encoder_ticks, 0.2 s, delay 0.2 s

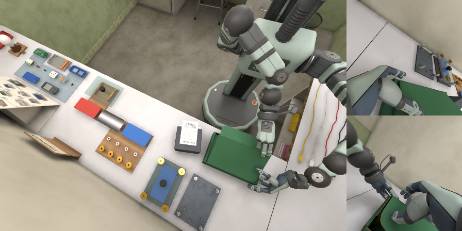R joints 148 2 57 108 45 18 22, 534 68 166, 40 33 -85, 91 -3 42, 44, tips 12 11 105, 20 67 105, 5 68 105, -8 34 55. L joints 109 36 66 74 24 -28 30, 651 83 92, -2 -97 -25, -75 -15 64, 78, tips 11 7 104, 20 -82 106, 5 -86 105, -9 -34 55. Torso joints 561. Base. Camera 740 -191 809, -29 -18 -94, -39 92 -6
3730,2074,2698,3277,2560,2255,2302,44,12,11,105,20,67,105,5,68,105,-8,34,55,3291,2458,2797,2889,2318,1731,2387,78,11,7,104,20,-82,106,5,-86,105,-9,-34,55,561,0,0,2048

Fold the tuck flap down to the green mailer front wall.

3692,2056,2667,3267,2539,2316,2293,43,12,11,105,20,67,105,5,68,105,-8,33,55,3290,2457,2797,2887,2317,1730,2387,79,13,8,105,20,-85,105,5,-86,105,-9,-34,55,561,0,0,2048
